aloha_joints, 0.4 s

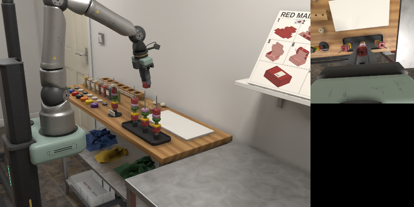R joints -37 0 -50 120 3 48 -13, 445 -83 1143, 21 0 -98, -2 -100 0, 29. Torso joints 578. Base. Camera -403 -1340 1532, 55 77 -31, 81 -58 0
[-0.649, -0.005, -0.874, 2.098, 0.057, 0.837, -0.235, 0.27, 0.578, 0.000, 0.000, 0.000]

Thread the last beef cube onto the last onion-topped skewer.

[-0.649, -0.024, -0.870, 2.110, 0.044, 0.846, -0.238, 0.24, 0.578, 0.000, 0.000, 0.000]
